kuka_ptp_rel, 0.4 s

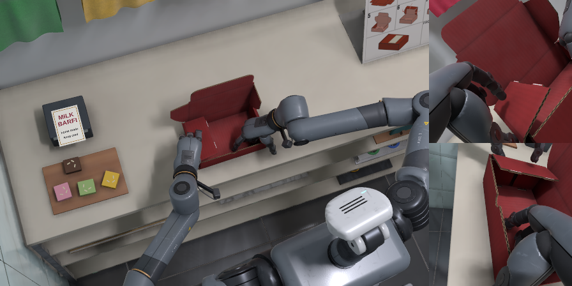R joints 59 62 -80 121 70 -43 25, 456 -44 20, -25 2 -97, 59 80 -14, 71, tips 17 -12 122, 29 106 123, 6 44 75, -13 40 66. L joints 12 71 -49 126 -16 -27 75, 518 134 83, 45 -20 -87, -76 43 -49, 33, tips 16 -12 124, 27 -80 125, 6 -44 75, -13 -40 67. Torso joints 670. Base. Camera -21 435 1779, 29 -20 -94, -42 -91 6

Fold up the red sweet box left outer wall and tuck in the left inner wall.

R: GRIP(56.1)
L: PTP_REL {A1 8.68, A2 6.49, A3 -6.70, A4 -5.04, A5 7.22, A6 20.81, A7 -4.62}
L: GRIP(36.3)
L: SET_thumb({thumb_x 0.7, thumb_y 1.1, thumb_z -0.1})
